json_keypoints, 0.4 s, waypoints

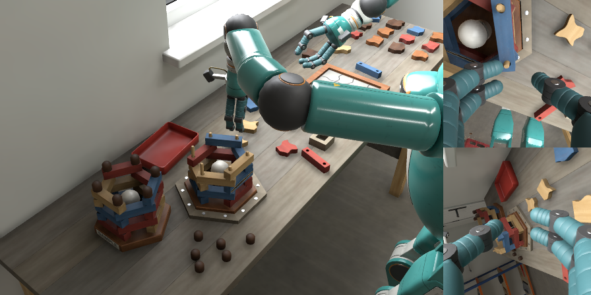R 489 -165 197, 56 66 -51, -33 -39 -86, 28, tips 0 -23 146, 12 22 147, -12 22 147. L 521 155 178, 0 0 -100, 23 -97 -1, 29, tips 0 24 145, 12 -22 147, -12 -23 146. Base. Camera 81 1032 924, 37 -67 -65, -88 -48 0
{"right": {"points": [421.8, -244.0, 258.7, 496.4, -156.1, 217.8, 480.6, -174.7, 176.8], "thumb": [0.0, -23.2, 145.5], "index": [11.5, 21.7, 146.9], "middle": [-11.5, 21.7, 146.9]}, "left": {"points": [521.1, 154.5, 297.8, 526.3, 131.2, 177.7, 515.3, 179.0, 178.0], "thumb": [0.0, 23.6, 145.0], "index": [11.5, -22.4, 146.5], "middle": [-11.5, -22.5, 146.2]}, "base": [0.0, 0.0, 0.000]}

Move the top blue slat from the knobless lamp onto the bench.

{"right": {"points": [421.9, -245.8, 258.3, 495.8, -157.3, 217.5, 480.5, -175.8, 176.9], "thumb": [0.0, -22.4, 145.5], "index": [11.5, 21.7, 147.0], "middle": [-11.5, 21.7, 147.1]}, "left": {"points": [547.8, 177.5, 292.2, 556.6, 155.0, 172.1, 539.8, 202.2, 172.4], "thumb": [0.0, 24.2, 145.1], "index": [11.5, -22.2, 146.5], "middle": [-11.5, -22.3, 146.2]}}
